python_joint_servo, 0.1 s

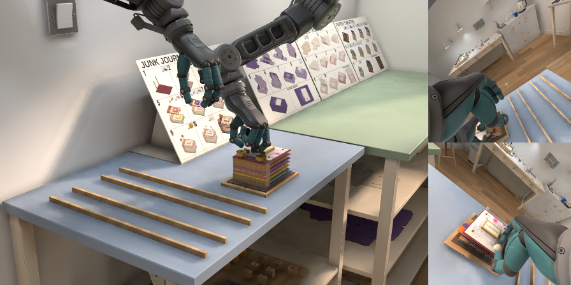R joints 41 22 -103 102 67 -79 -111, 169 -25 78, 12 12 -99, -96 -26 -15, 12, tips 18 28 107, 17 65 109, 6 44 65, -10 42 58. L joints 77 47 -120 133 94 -61 -86, 158 130 233, 0 1 -100, 96 27 0, 33, tips 15 -23 124, 24 -71 125, 6 -71 125, -10 -40 66. Torso joints 649. Base. Camera -704 787 496, 74 -60 -32, -63 -78 0
right.servo_j([0.722, 0.376, -1.792, 1.775, 1.166, -1.372, -1.930])
right.gripper.move(0.012)
right.move_thumb(0.018, 0.028, 0.107)
right.move_index(0.017, 0.065, 0.109)
right.move_middle(0.006, 0.044, 0.065)
right.move_ring(-0.010, 0.042, 0.058)
left.servo_j([1.337, 0.813, -2.102, 2.324, 1.634, -1.058, -1.494])
left.gripper.move(0.033)
left.move_thumb(0.015, -0.023, 0.124)
left.move_index(0.024, -0.071, 0.125)
left.move_middle(0.006, -0.071, 0.125)
left.move_ring(-0.010, -0.040, 0.066)
torso.move(0.649)
base.move(0.000, 0.000, 0.000)

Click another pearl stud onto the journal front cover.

right.servo_j([0.722, 0.376, -1.792, 1.774, 1.166, -1.372, -1.931])
right.gripper.move(0.013)
right.move_thumb(0.018, 0.027, 0.108)
right.move_index(0.017, 0.068, 0.108)
right.move_middle(0.006, 0.045, 0.070)
right.move_ring(-0.010, 0.040, 0.065)
left.move_thumb(0.016, -0.023, 0.124)
